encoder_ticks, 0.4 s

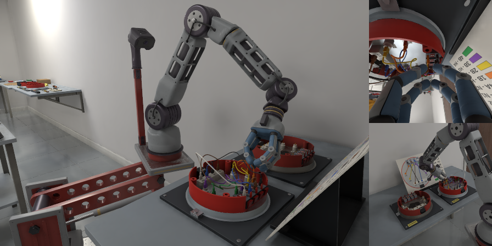R joints 57 24 111 -53 61 41, 441 -512 110, -60 -36 -71, 46 -89 6, 10, tips 18 -13 146, 18 13 147, -18 8 146, -18 -8 147. Torso joints 285. Base. Camera 23 -1037 414, 34 90 -27, 93 -36 -2
2694,2322,3310,1443,2741,2518,10,18,-13,146,18,13,147,-18,8,146,-18,-8,147,285,0,0,2048

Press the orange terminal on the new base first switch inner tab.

2707,2339,3324,1422,2715,2542,10,18,-13,146,18,13,147,-18,8,146,-18,-8,147,285,0,0,2048
